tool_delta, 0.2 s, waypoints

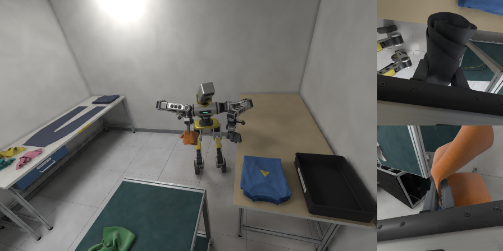R -111 847 1216, -8 79 -61, 11 61 78, 8. L 241 896 1158, -1 100 -5, -37 -5 -93, 35. Base. Camera 1913, -7 54 84, 99 13 0

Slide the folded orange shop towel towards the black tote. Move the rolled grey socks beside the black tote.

R500501500500500499499 L500500500500500500499 B506500500
